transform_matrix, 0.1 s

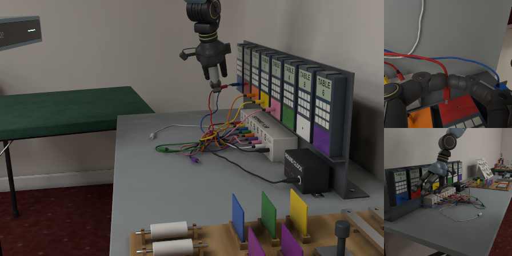R 722 324 128, 14 29 -95, -2 96 29, 0, tips 0 -13 159, 30 104 172, 0 8 161, -30 104 172. Base. Camera 704 -1193 411, -5 96 -27, 100 4 -3
matrix: -0.990 -0.020 0.142 0.722 0.022 0.958 0.286 0.324 -0.142 0.286 -0.948 0.128; gripper: 0.000; thumb: 0.000 -0.013 0.159; index: 0.030 0.104 0.172; middle: 0.000 0.008 0.161; ring: -0.030 0.104 0.172
base: 0.000 0.000 0.000

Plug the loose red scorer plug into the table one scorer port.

matrix: -0.980 -0.165 0.109 0.749 -0.122 0.938 0.325 0.345 -0.155 0.305 -0.939 0.121; thumb: 0.000 -0.006 0.154; index: 0.030 0.109 0.168; middle: 0.000 -0.004 0.154; ring: -0.030 0.110 0.168
